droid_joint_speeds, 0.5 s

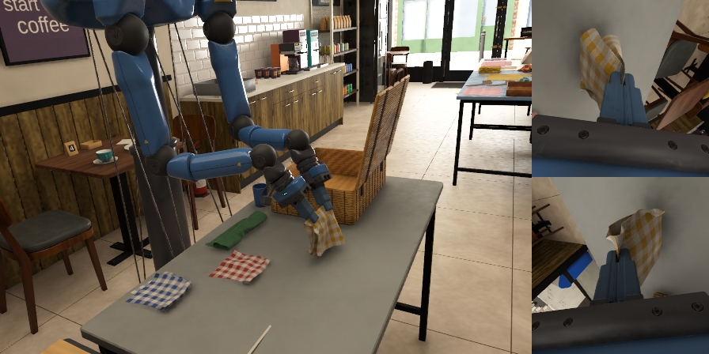R joints -14 1 99 0 -63 -73, 558 -97 933, 57 14 -81, -82 10 -56, 3. L joints -25 8 90 2 -63 -76, 568 -14 933, 52 -27 -81, 82 -10 56, 3. Torso joints 797. Base. Camera 996 -1052 1451, -49 80 -34, 87 49 -7

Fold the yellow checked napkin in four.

[-0.01, -0.18, 0.00, 0.03, 0.32, -0.14, 0.95, -0.12, -0.20, 0.05, -0.22, 0.30, 0.27, 0.94, 0.000, 0.000, 0.000, 0.000]
